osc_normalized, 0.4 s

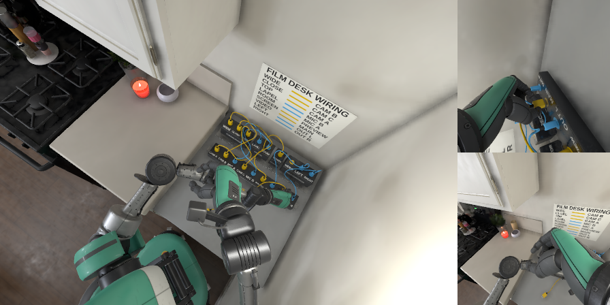R 400 203 507, -38 55 -74, 82 57 0, 10, tips 15 29 124, 15 65 126, 6 43 74, -10 40 66, -22 39 59. L 725 75 62, 69 29 -66, -39 92 0, 5, tips 16 -33 124, 15 -61 125, 6 -45 62, -10 -43 56, -22 -42 51. Base. Camera 353 72 1028, 25 26 -93, 85 -52 8

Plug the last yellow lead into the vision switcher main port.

[0.000, 0.000, 0.000, 0.000, 0.000, 0.000, 0.79, 0.000, 0.000, 0.000, 0.000, 0.000, 0.000, 0.000, 0.000, 0.000, 0.000, 0.000, 0.000, 0.000, 0.000, 0.000, -0.006, 0.021, -0.028, -0.004, -0.002, 0.029, 1.00, 0.000, 0.000, 0.000, 0.000, 0.000, 0.000, 0.000, 0.000, 0.000, 0.000, 0.000, 0.000, 0.000, 0.000, 0.000, 0.000, 0.000, 0.000]
